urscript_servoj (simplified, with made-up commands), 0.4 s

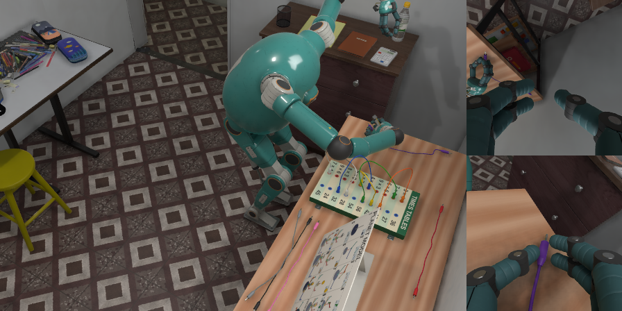R joints 99 42 -78 82 139 -61 -31, 438 80 785, -50 68 -53, 49 73 47, 11, tips 0 -14 145, 12 14 146, -12 15 146. L joints 147 131 -77 122 -62 93 89, 369 399 1079, 45 -22 -87, 50 87 4, 22, tips 0 20 146, 12 -19 147, -12 -19 146. Torso joints 357. Base. Camera 630 -1578 2193, -33 61 -72, 88 48 0
right: servoj([1.7290, 0.7319, -1.3667, 1.4251, 2.4339, -1.0654, -0.5371])
right: rq_move(233)
right: set_thumb([0.000, -0.014, 0.145])
right: set_index([0.012, 0.014, 0.146])
right: set_middle([-0.012, 0.015, 0.146])
left: servoj([2.5612, 2.2847, -1.3442, 2.1361, -1.0877, 1.6223, 1.5565])
left: rq_move(210)
left: set_thumb([0.000, 0.020, 0.146])
left: set_index([0.012, -0.019, 0.147])
left: set_middle([-0.012, -0.019, 0.146])
set_torso([0.357])
set_base([0.000, 0.000, 0.0000])

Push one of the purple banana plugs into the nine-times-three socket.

right: servoj([1.7094, 0.7188, -1.3666, 1.4051, 2.4231, -1.0656, -0.5536])
right: rq_move(255)
right: set_thumb([0.000, -0.009, 0.145])
right: set_index([0.012, 0.007, 0.147])
right: set_middle([-0.012, 0.008, 0.147])
left: servoj([2.5605, 2.2840, -1.3457, 2.1347, -1.0884, 1.6213, 1.5553])
left: set_thumb([0.000, 0.020, 0.145])
left: set_middle([-0.012, -0.020, 0.146])
